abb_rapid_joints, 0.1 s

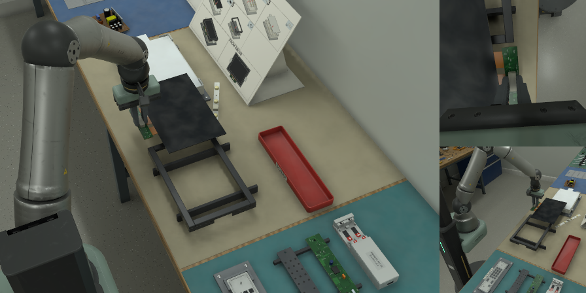R joints 36 27 -7 108 5 45 -46, 405 -322 91, 1 0 -100, 0 100 0, 12. Torso joints 426. Base. Camera -701 -29 1220, 61 -29 -74, -43 -90 0
MoveAbsJ [35.8,26.6,-7.1,108.1,4.9,45.4,-45.6], vmax, fine, tool0;
g_MoveTo 12.2;
Set_torso [425.8];
Set_base [0.0,0.0,0.0];

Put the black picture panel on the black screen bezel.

MoveAbsJ [38.4,21.6,-8.0,116.3,4.3,42.2,-48.9], vmax, fine, tool0;
g_MoveTo 0.4;
Set_base [-0.2,0.0,0.0];
